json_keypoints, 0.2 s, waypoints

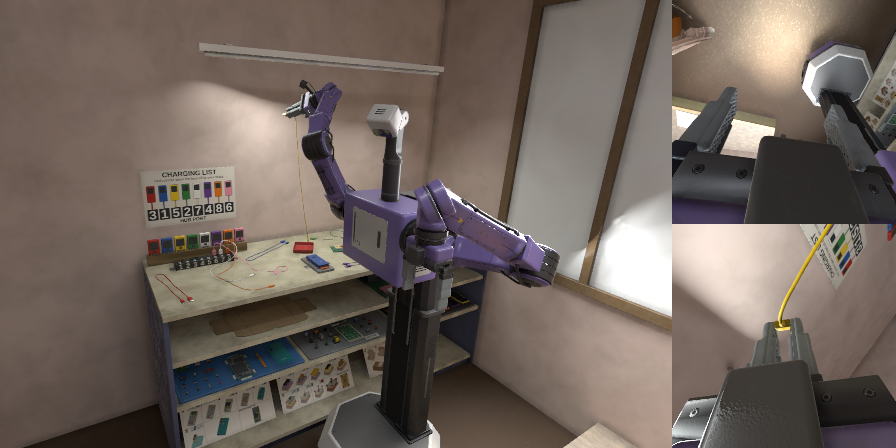R 156 -588 682, 51 -77 -39, 41 62 -67, 15. L 309 463 349, 0 0 -100, 0 -100 0, 94. Base. Camera 891 1039 753, -49 -81 -30, -86 51 4
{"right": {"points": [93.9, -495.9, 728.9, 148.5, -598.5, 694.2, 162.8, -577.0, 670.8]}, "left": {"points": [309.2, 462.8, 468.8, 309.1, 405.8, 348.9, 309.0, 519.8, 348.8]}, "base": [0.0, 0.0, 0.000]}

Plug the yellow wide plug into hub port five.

{"right": {"points": [92.5, -495.8, 728.8, 150.2, -594.0, 689.5, 158.4, -581.7, 676.0]}, "left": {"points": [308.0, 462.6, 469.3, 308.0, 405.6, 349.3, 308.0, 519.6, 349.3]}}
